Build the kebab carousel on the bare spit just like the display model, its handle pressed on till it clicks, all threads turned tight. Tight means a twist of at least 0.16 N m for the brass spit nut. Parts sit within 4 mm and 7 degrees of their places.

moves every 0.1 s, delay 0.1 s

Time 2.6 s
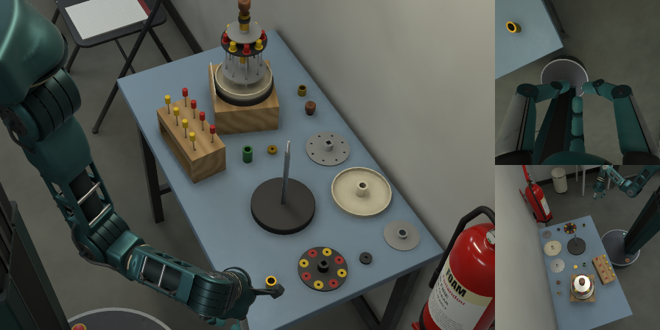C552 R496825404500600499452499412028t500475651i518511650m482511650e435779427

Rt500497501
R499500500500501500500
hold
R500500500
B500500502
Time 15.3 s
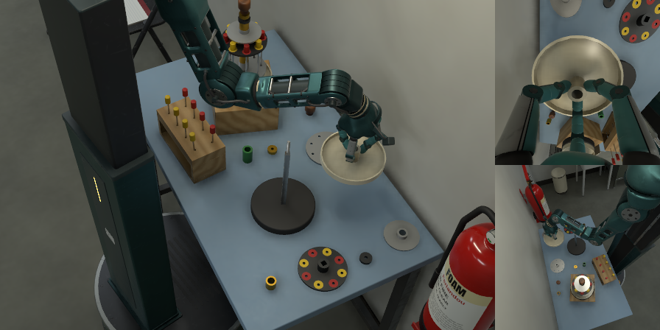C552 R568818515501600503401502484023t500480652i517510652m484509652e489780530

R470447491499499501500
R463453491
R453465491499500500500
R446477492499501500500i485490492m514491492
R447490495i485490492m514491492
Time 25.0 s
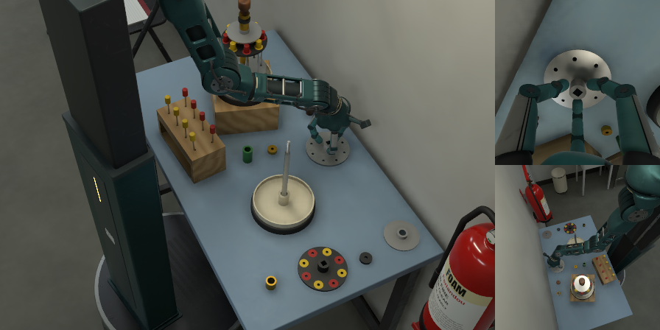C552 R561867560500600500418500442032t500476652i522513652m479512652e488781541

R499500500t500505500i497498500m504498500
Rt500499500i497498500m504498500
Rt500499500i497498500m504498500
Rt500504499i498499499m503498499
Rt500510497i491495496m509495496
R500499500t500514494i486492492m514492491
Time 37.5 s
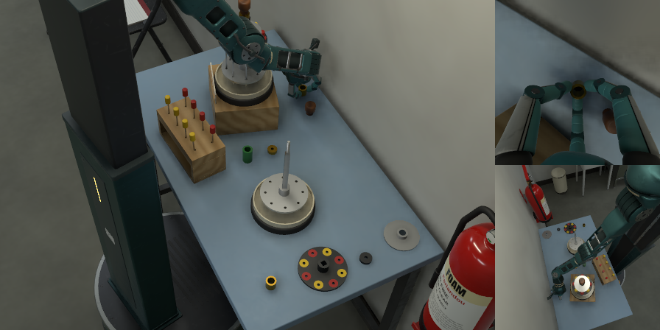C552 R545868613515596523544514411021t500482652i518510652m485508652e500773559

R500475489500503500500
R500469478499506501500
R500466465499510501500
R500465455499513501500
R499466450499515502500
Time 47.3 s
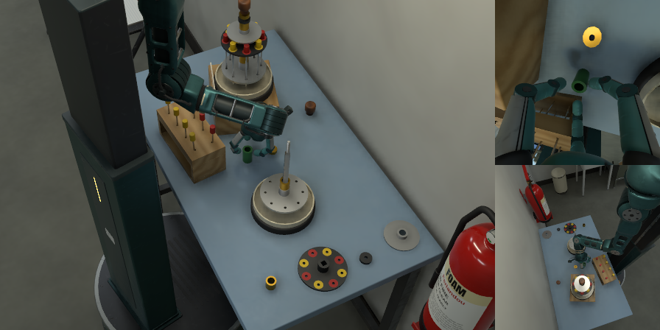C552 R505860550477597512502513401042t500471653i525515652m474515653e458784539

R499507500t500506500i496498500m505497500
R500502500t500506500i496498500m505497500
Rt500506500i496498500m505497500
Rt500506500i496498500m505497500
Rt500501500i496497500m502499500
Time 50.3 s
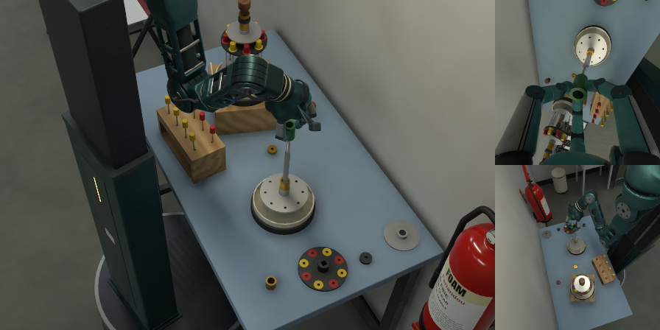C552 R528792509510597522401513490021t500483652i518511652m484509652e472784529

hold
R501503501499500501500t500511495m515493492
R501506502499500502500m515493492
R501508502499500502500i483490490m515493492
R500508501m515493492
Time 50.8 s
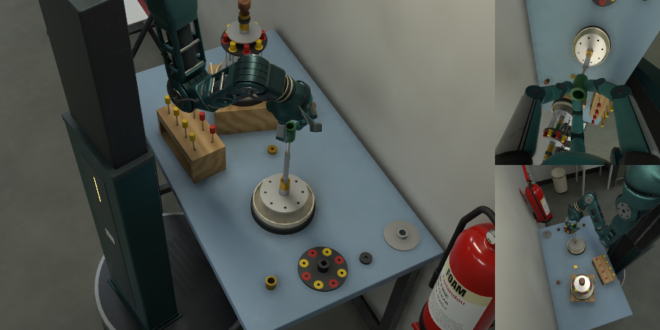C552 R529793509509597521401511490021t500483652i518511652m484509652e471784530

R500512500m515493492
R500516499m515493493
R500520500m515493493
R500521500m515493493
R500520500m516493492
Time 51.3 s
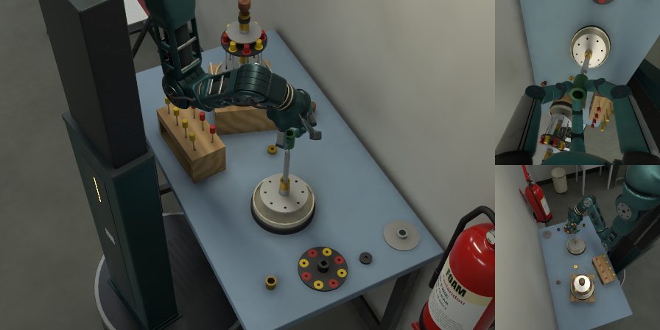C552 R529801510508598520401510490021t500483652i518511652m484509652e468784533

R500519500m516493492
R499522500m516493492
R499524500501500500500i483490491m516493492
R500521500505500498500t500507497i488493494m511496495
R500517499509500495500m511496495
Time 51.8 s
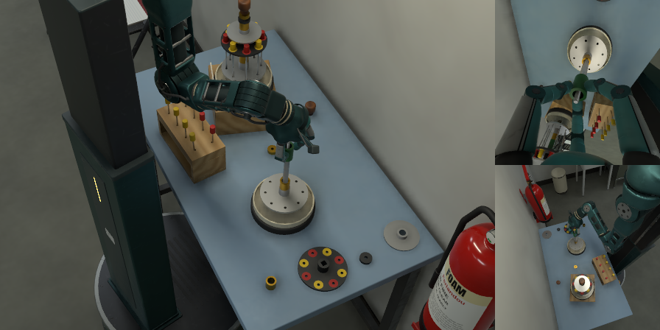C552 R528812509508598521401510490021t500483652i518511652m484509652e463784538

R499516498512500493500m511496495
R499518498514500493500t500509496i486492493m513495494
R499524499512501495500t500508496i488493494m511496495
R499530499507501497500i488493495m511496495
R500530500503500498500m512496494
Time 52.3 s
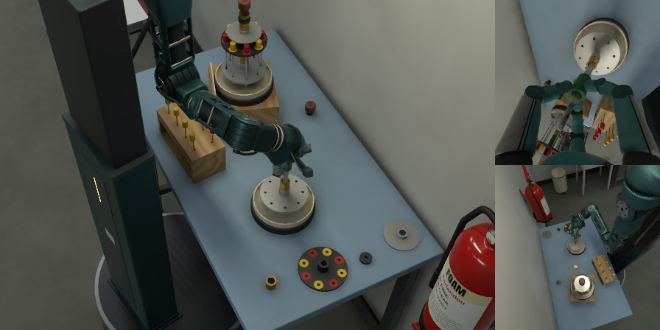C552 R528822509517590539402521493023t500482652i518511651m483510652e463784538

R500526501t500511495i487492495m514495493
R500519501t500512495i486491494m515494493
R500515501t500510496i489493495m512495494
R500508501501500500500t500503499i496498499m504498499
Rt500499500i501500500m499500500
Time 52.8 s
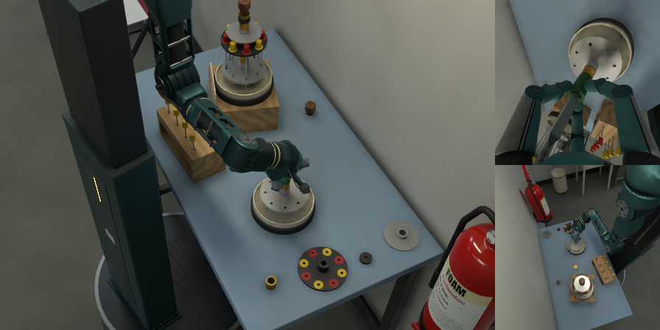C552 R528834509518589541403523494023t500482653i518511651m483510652e463784538

Rt500498500m499501500
Rt500498499i502501500m499501499
Rt500498499i502501500m498501499
Rt500494500i505503501m495503500
Ri506504501m495503500
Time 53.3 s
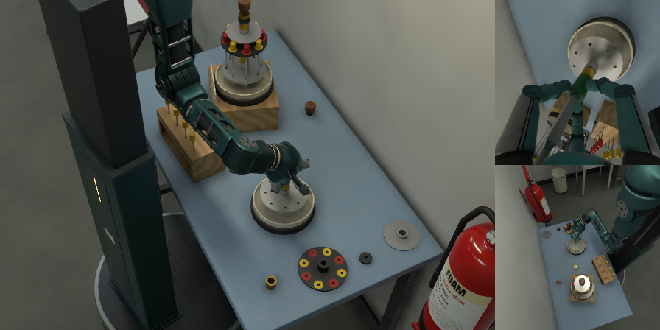C552 R528835509518589542403523494028t500479652i521512651m481511652e463784538

Ri504502501m497502500
Ri501501501
Ri498499501
hold
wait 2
R498493496
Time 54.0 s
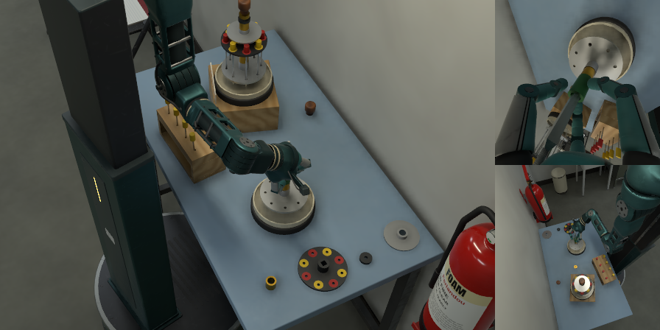C552 R528835509518589542403523494037t500473653i524514653m477513652e463784538

R496486491t500498500i502501500m498501500
R494485481
R494489472499502502500t500498500
R505501463496506505500
R520514458492510509500
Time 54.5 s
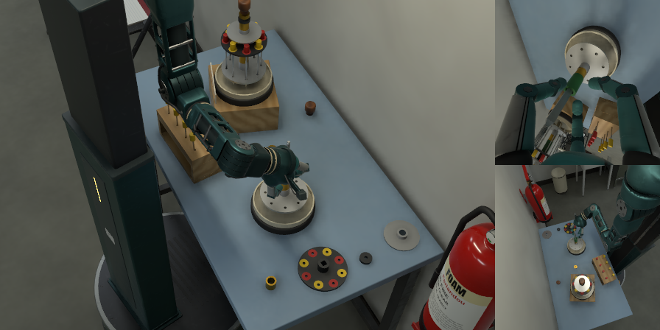C552 R526829500518590541402522496041t500471653i525515653m475514652e466784534

R531524456489513511500
R535528457487515512500
R536528457485517511500
R536527457484517510500
R532526461484515508500
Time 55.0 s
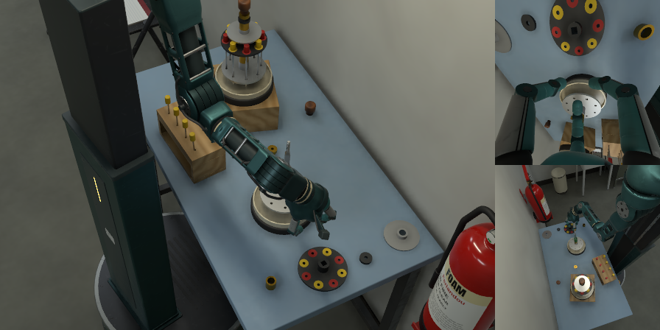C552 R542843476507598518402503519042t500471653i525515653m475515652e477782521

R526524468485513506500
R517522479489509503500
R509519490494504501500
R503512497
R500505500
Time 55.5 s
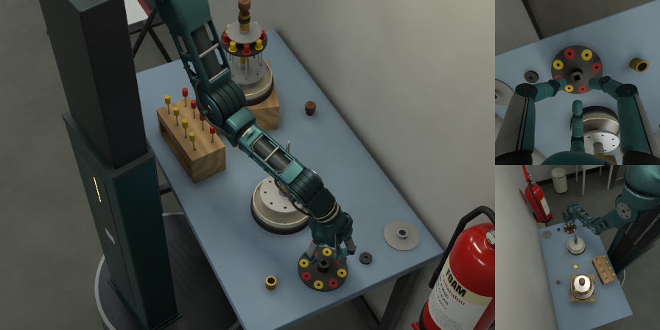C552 R552854463499600501406499534042t500471653i525515653m475515652e489777513

hold
hold
R500510500
R501520500
R500523500
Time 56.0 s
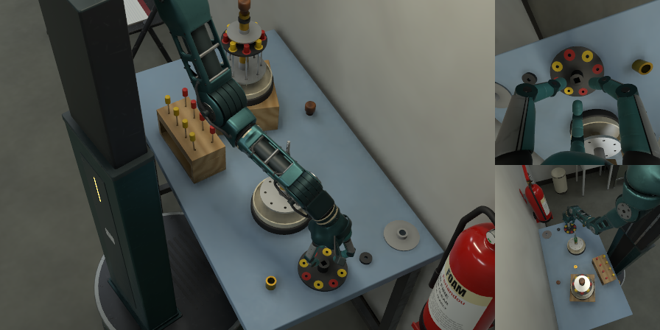C552 R551857463500600500406500534042t500471653i525515653m475515652e490776512

R500522500t500504500i497498500m502499500
R500519500t500506500i495497500m504498500
R500514500t500506500
R500507500t500506500i495497500m504498500
Rt500506500i495497500m504498500
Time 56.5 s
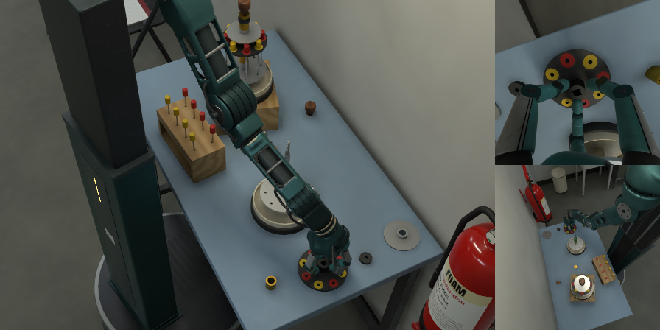C552 R552867463500600500406500534032t500477653i521512653m478513652e495772507

Rt500506500i495497500m504498500
Rt500500499i495497500m504497500
Rt500499499i499500499m504497500
Rt500506498i494497497m504498498
Rt500513496i489493494m509495495
Rt500514495i487492493m510494494
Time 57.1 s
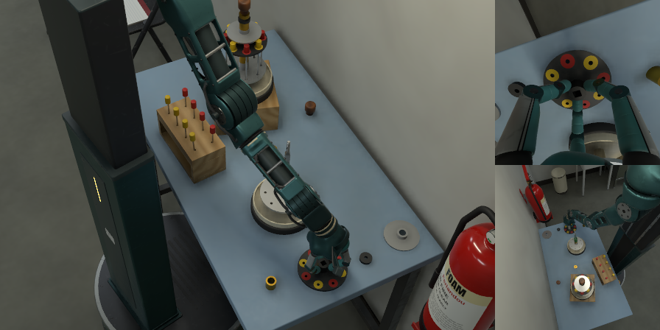C552 R552867463500600500406500534024t500480653i518510653m482510653e496772507

R500498500t500512495m511493494
R500491500
R501481502
R504473511500496500500
R507469523500492501500i487492494m511493494
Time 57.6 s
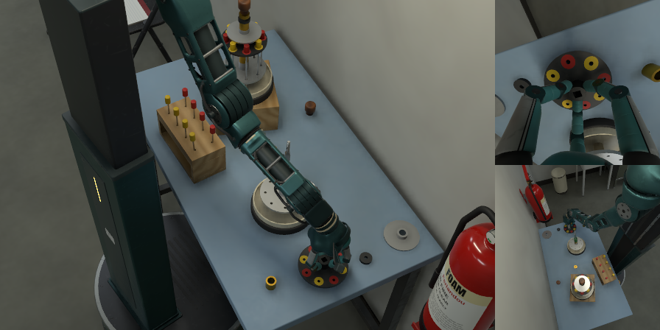C552 R552862464500600500406500534023t500481653i517510652m482510652e493774509

R510470537500487501500t500513494i486491492m513492493
R513473549500482501500t500514493i484490491m515491492
R512475556499479501500t500515493i483490491m515491492
R511474556498479501500i484490491m515491492
R508476551499481501500i484490491
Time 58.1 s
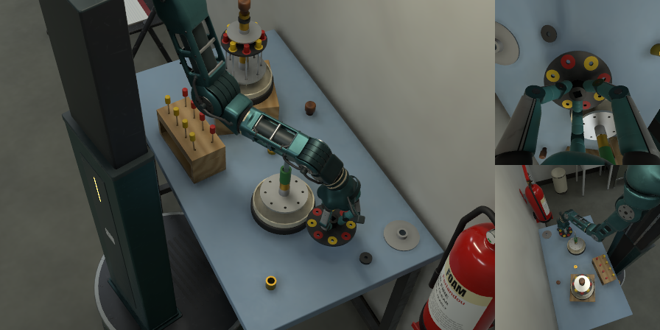C552 R557848487498600498400498505022t500481653i517510652m482510652e486780522

R507479544499484501500
R505485533499488501500
R504489523500492501500
R502494512500496500500
hold
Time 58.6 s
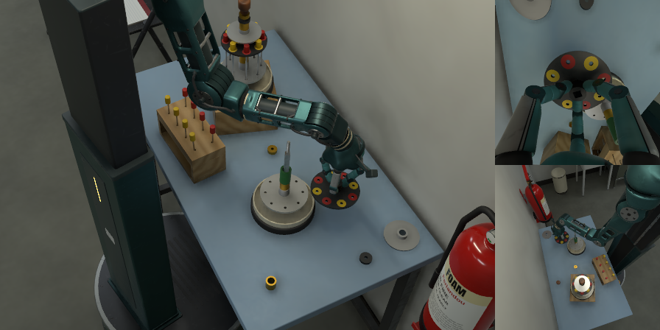C552 R560839505497600495402496483022t500481653i517510652m482510652e483782529

hold
hold
B497500497
B488500488
R500499500 B474501475
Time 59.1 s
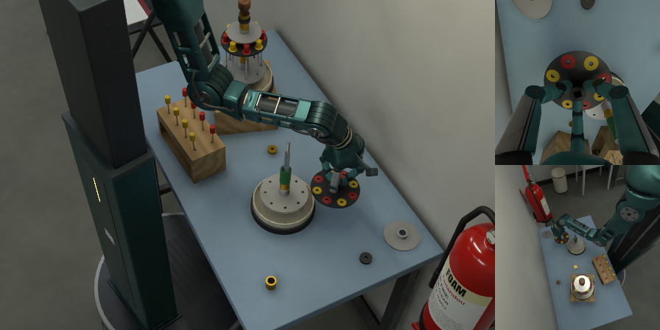C552 R559839503497600495401497483022t500481653i517510652m482510652e482782528

R498498498 B461501462
Ri484489491m515490491 B450502453
R495498496i484489491m515490491 B442503445
Ri484489491m515490491 B437503439
Ri484489491m515490491 B435504438
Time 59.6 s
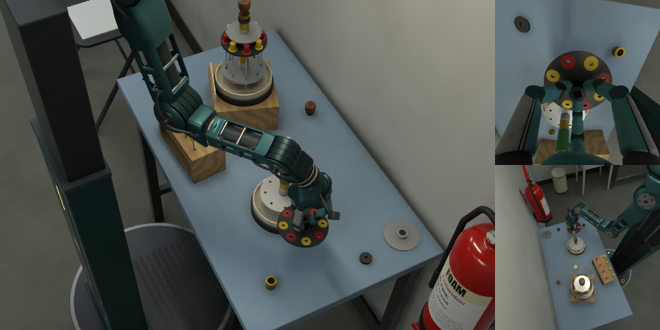C552 R534839473497600496400497499022t500481653i517510652m483510652e465782513

Ri484489491 B437503440
Ri484489491m515490491 B442503445
Ri484489491m515490492 B450502453
R501499501i484489491m515490492 B461502462
Ri484489491m515490491 B473501475
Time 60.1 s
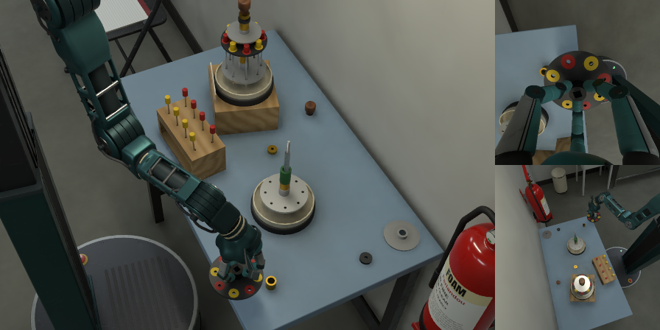C552 R496839441497600497402497519022t500481653i517510652m483510652e436782493

R504500502i484489491m515490491 B487501488
Ri484489491m515490491
R504500502i485489491m515490491
Ri485489491m515490491
Ri485489491m515490492
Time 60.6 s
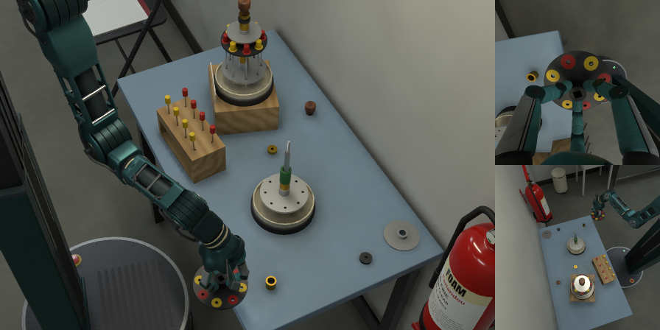C552 R491839437496600496403497522022t500481653i517510652m483510652e428782489

Ri485489491m515490492
Ri485489491m515490492
Ri485489491m515490491
Ri485489491m515490491
Ri485489491m515490491
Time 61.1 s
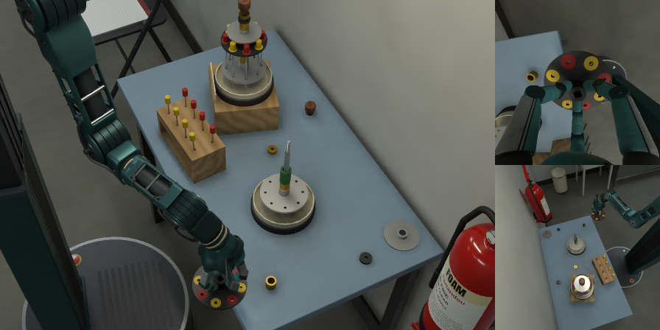C552 R490839437496600496403497522022t500481653i517510652m483510652e428782489

Ri485489491m515490491
R500496502500499500500i485489491m515490491 B500500500
R503489509500496499500i485489491m515490492
R508481518501493499500i485488491m515490492
R513472527502490498500i485488491m515490491
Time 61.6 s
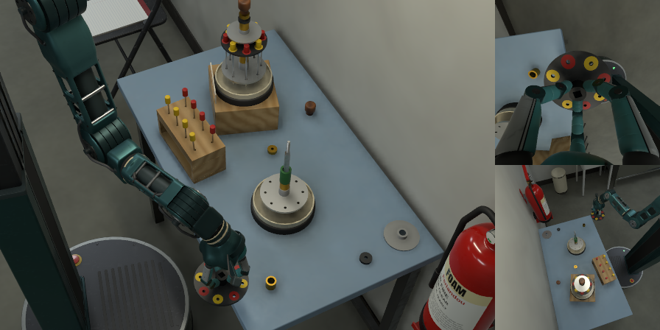C552 R491836439497600496402498518022t500481653i517510652m483510652e428782490

R517465533502487498500i485488491m515490491
R518461538502484498500i485488491m515490491
R520459542503483498500i486489492m515489491
R522459545503482498500i486489492m516489491
R523460546502481498500i487489492m516489491
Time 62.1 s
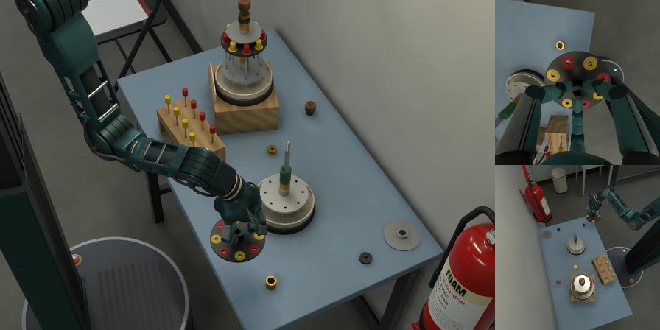C552 R501818458501600499400501492022t500482653i516509652m482511652e430782492

R523463547501481499500i487489492m516489491
R524465549501481499500i487489492m516489491
R525467550501481499500i487489492m516488491
R526470551501481499500i487489492m516488491
R528476552500481499500i487489492m516488491
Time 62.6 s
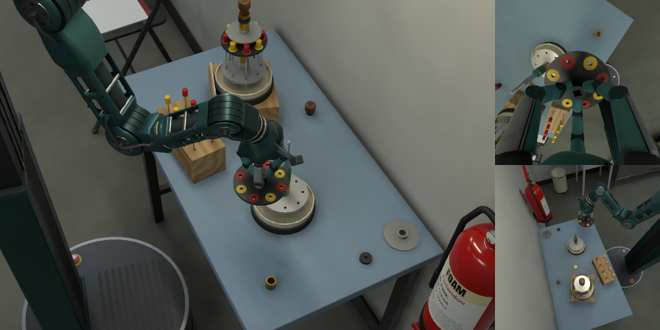C552 R513799483504600501409504459022t500482653i516509652m482511652e442779493

R528483551499482500500i487489492m516488491
R526491547499484500500i487489492m515488491
R523498539500487500500i487489492m515488491
R516505526501491500500i487489492m516488491
R509507514501494500500i487489493m516488491
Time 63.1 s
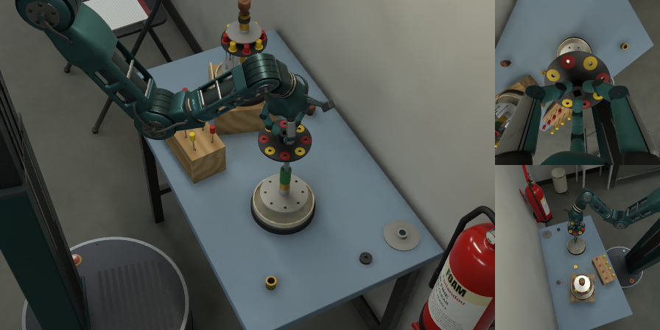C552 R527794507503600500424502435022t500482653i516509652m482511652e456773500

R504504505i487489492m516488491
Ri487489492m515488491
Ri487489492m515488491
Ri487489492m515488491
R500501500i487490492m516487490
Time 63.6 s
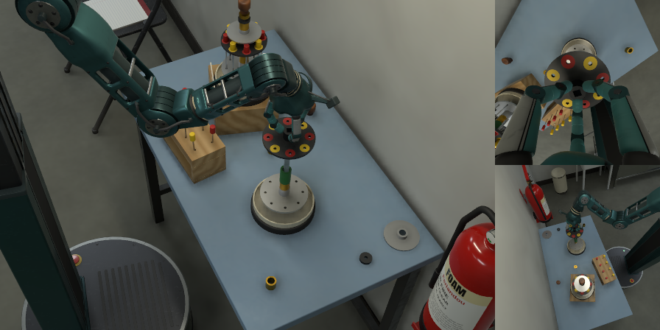C552 R529796509503600501427503432022t500482653i516509652m482511652e457772501

R500503500499500501500i487490492m516487490
R500506499i487490493m515487491
R500509500i487490493m515487491
R500513500499500500500i487490493m515487491
R500517500i487490492m515487490
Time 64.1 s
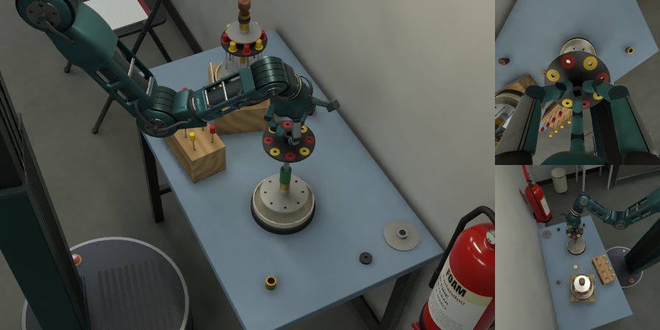C552 R529799509502600500427502432022t500482653i516509652m482511652e457773501

R500518500i487490492m515487490
R499516500i487490492m515487490
R499512500i487490493m515487491
R500510500i487490493m515487491
R500510500i487490493m515487491
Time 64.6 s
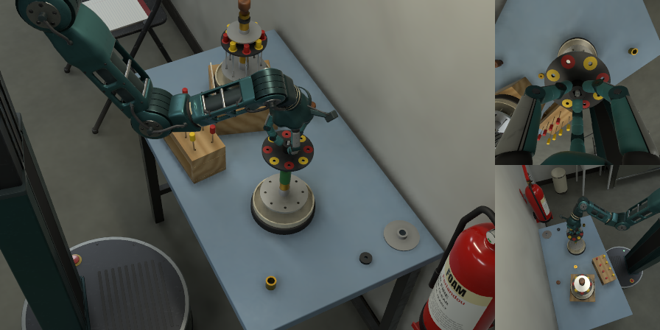C552 R529808509502600499427501432022t500482653i516509652m482511652e454775501

R500510500i487490493m515487491
R499514500i487490493m515487491
R499520500i487490493m515487491
R499525500i487490493m515487491
R500525500i487490493m515486491
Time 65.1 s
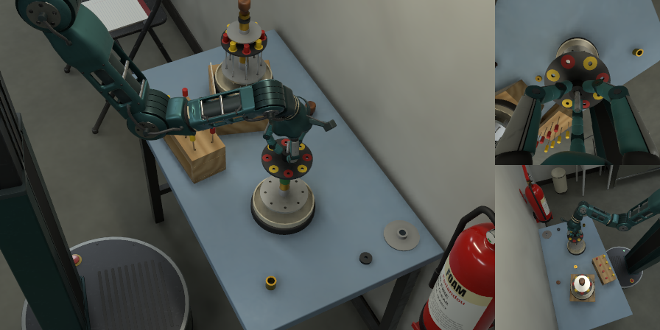C552 R529816509502600499427501432022t500482653i516509652m482511652e451776502

R500522500i487490493m515486491
R500516500i487490493m515486491
R499510500t500509496i492494496m509491495
Rt500502499i499499499m502498499
Rt500499500i501500500m499500500
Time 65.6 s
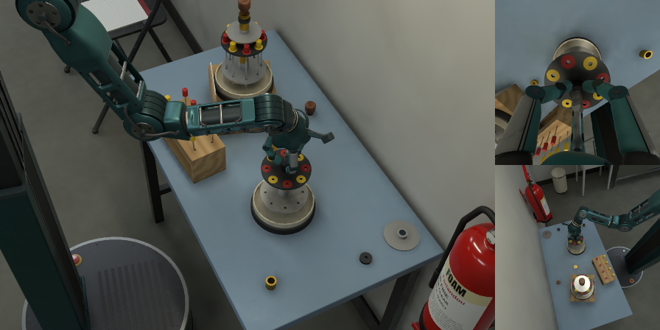C552 R529825509502600499427501432023t500481653i516509652m481511652e449777502

R500501500t500499500i501501500m499501500
Rt500498500i502501500m498501500
Rt500498500i502501500m498501500
Rt500493500i506503500m495503500
Rt500494499i505503500
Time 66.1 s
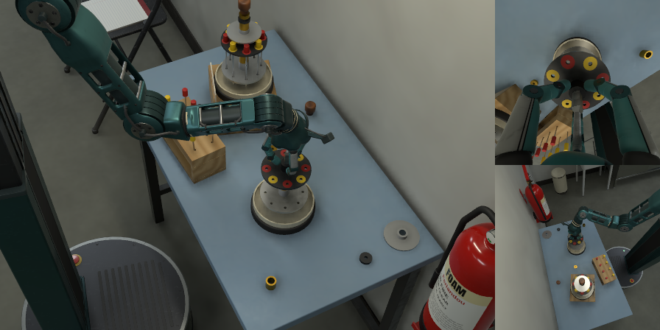C552 R529825509502600499427501432029t500478653i519511653m479512652e449777502

Rt500496499m498501500
Rm501500500
hold
hold
R498491501t500504500i496498500m503498500
R494483502i495497500m504498500
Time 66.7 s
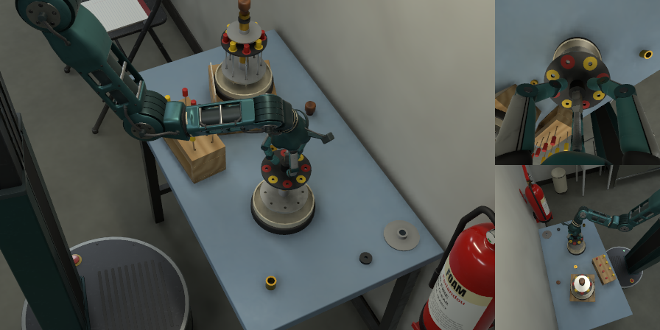C552 R529825509502600499427501432037t500473652i523513653m477513652e449777502

R481483505500498500500t500504500
R467488510500497500500t500501500i498499499m501500500
R455495514500495500500t500504499i494497497m505497498
R448499517500494500500t500501500i499500500m501499500
R446502520501492501500t500502499i497498499m503498499
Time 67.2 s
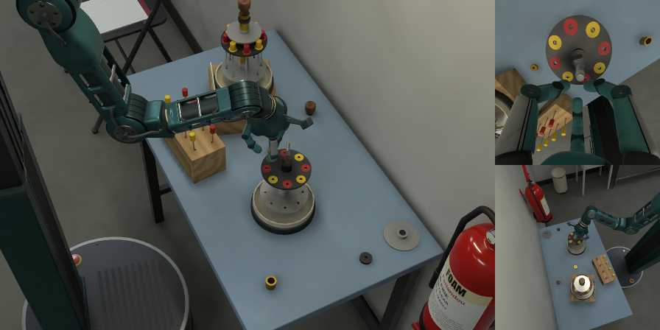C552 R514819514503600499431502428025t500478652i517510651m482511651e439781503

R448503522501490501500t500506498i492495497m508495497
R449503525500488502500t500501500i499500500m501500500
R450501527500488502500t500504499i495497498m505497498
R452498529501487502500t500497502i506503503m495503503
R454496529501487502500m496502502
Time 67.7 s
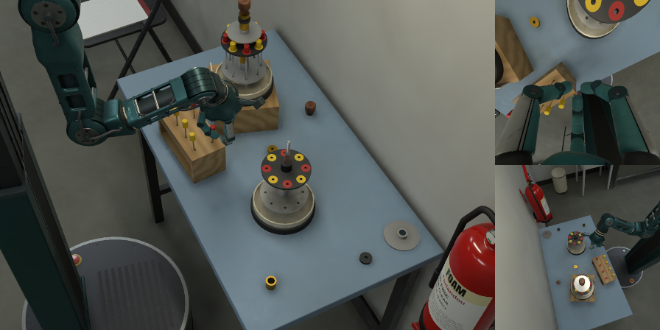C552 R486819527502600500446501416015t500482651i512507650m486508650e416784504

R459495525500487501500
R467496521499488501500
R479503514500492501500
R489510507500496501500
R496509502
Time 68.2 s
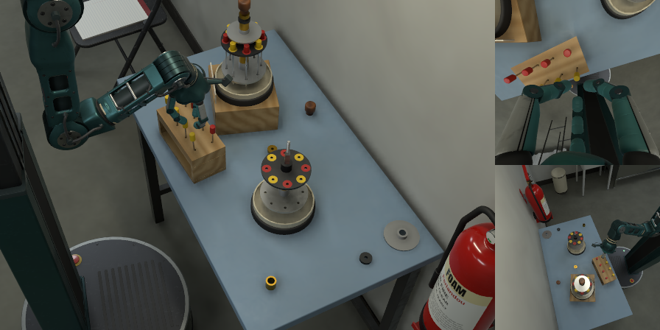C552 R469819538501600500463500407024t500479652i517510653m482510652e405784501

hold
hold
hold
R500510500
R500520499
R500524499
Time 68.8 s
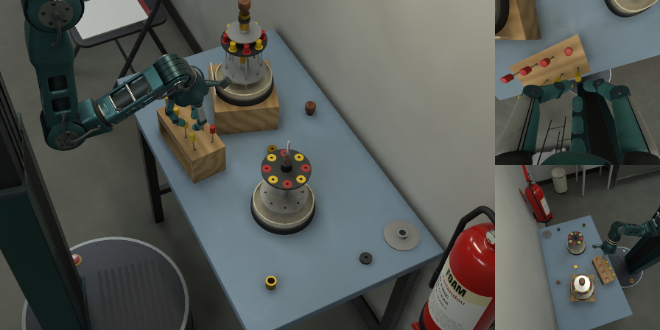C552 R469822538500600500463500407024t500479652i518510653m482510652e403784500

R500522500t500503500i497498500m502499500
R500518500t500505500i495497500m504498500
R500514500t500505500
Rt500505500i495497500m504498500
R500502500t500505500i495497500m504498500
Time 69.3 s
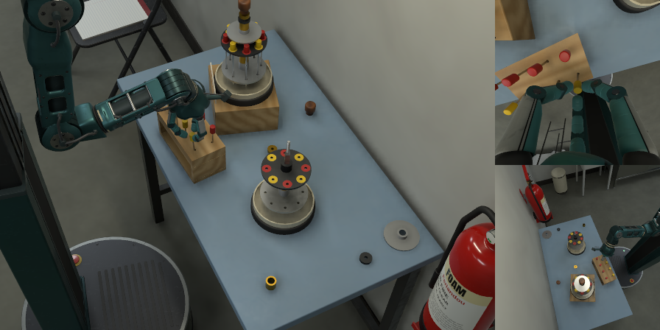C552 R469832538500600500463500407017t500484653i514508653m485509652e401783499

R500500500t500503500i499499500m504498500
Rt500500499m504497500
Rt500511494i485491491m512493492
Rt500521488i473484481m523487483
Rt500521488i473484480m523487482
